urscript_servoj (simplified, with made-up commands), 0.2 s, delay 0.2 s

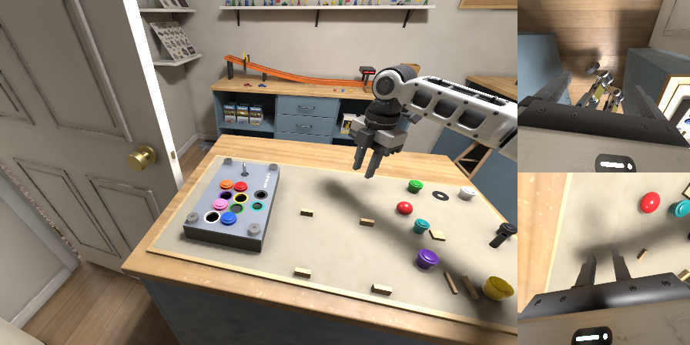R joints 80 68 -73 85 86 -98 100, 458 -432 97, 0 0 -100, -99 -11 0, 29. L joints 110 95 -80 133 -70 113 -93, 250 359 195, 0 0 -100, 71 -70 0, 110. Torso joints 389. Base. Camera 122 -29 417, 76 -27 -59, -34 -94 0
right: servoj([1.4046, 1.1883, -1.2706, 1.4813, 1.4946, -1.7075, 1.7394])
right: rq_move(187)
left: servoj([1.9236, 1.6612, -1.3890, 2.3215, -1.2131, 1.9723, -1.6164])
left: rq_move(0)
set_torso([0.389])
set_base([0.000, 0.000, 0.0000])

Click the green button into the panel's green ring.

right: servoj([1.3865, 1.3048, -1.2469, 1.2957, 1.4775, -1.6972, 1.4165])
set_base([0.000, 0.000, 0.0003])
